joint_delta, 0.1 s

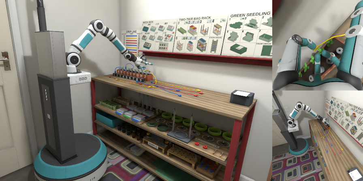R joints 8 35 98 -144 15 -27, 824 -130 926, 82 -27 -50, -46 19 -87, 24, tips 0 -20 133, 113 -37 129, 11 16 132, -12 16 133, -113 -37 129. Torso joints 562. Base. Camera -622 -1312 1173, 71 65 -27, 68 -74 2

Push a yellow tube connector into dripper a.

R500497497512496488516t500491500i501499499m506507500r495507500l499500499 B500500500
